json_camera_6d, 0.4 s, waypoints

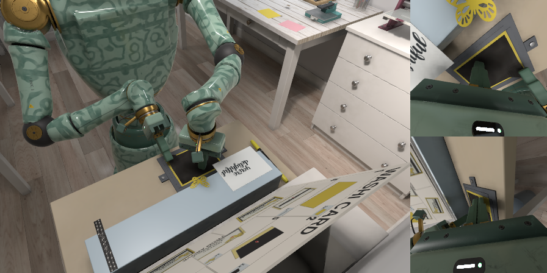R -107 59 757, 44 90 -7, -30 22 93, 0. L -7 78 741, 0 69 72, -94 -24 23, 0. Base. Camera 616, 0 -69 -73
{"right": {"position": [-0.107, 0.059, 0.757], "rotation": [-0.847, 0.387, -0.365, -0.302, 0.216, 0.929], "gripper": 0.000}, "left": {"position": [-0.007, 0.078, 0.741], "rotation": [-0.333, 0.682, -0.651, -0.943, -0.237, 0.234], "gripper": 0.000}, "base": [0.000, 0.000, 0.000]}

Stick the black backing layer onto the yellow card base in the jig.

{"right": {"position": [-0.107, 0.060, 0.757], "rotation": [-0.846, 0.388, -0.365, -0.302, 0.215, 0.929], "gripper": 0.000}, "left": {"position": [-0.016, 0.087, 0.742], "rotation": [-0.358, 0.674, -0.647, -0.934, -0.255, 0.251], "gripper": 0.000}, "base": [0.000, 0.000, 0.000]}
